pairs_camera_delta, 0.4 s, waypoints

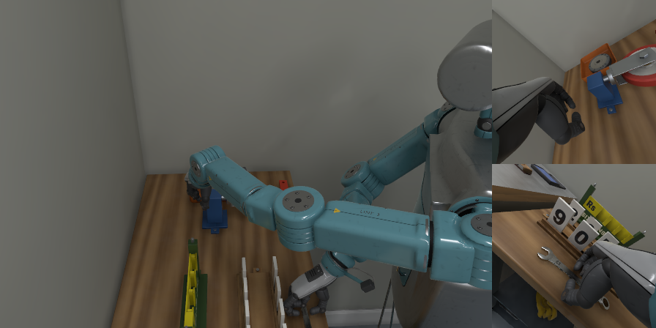R 137 357 1053, -5 88 46, -99 3 -16, 12, tips 17 27 106, 18 66 108, 6 43 74. L -123 109 1190, -1 84 54, 49 47 -73, 3, tips 18 -34 106, 18 -61 108, 6 -43 74. Base. Camera 1745, 0 -84 -54

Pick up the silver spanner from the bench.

R: position x=+0 y=+1 z=+1 rotation rx=+0.1 ry=+0.5 rz=+0.2 grip=-8 thumb thumb_x=+0 thumb_y=+5 thumb_z=+0 index index_x=+0 index_y=-5 index_z=+0 middle middle_x=+0 middle_y=+0 middle_z=+0 | L: position x=+0 y=+1 z=+0 rotation rx=-0.5 ry=-0.3 rz=+0.5 grip=-1 thumb thumb_x=+0 thumb_y=+0 thumb_z=+0 index index_x=+0 index_y=+1 index_z=-1 middle middle_x=+1 middle_y=+0 middle_z=-1 | base forward=+0 left=+0 turn_left=+0.0
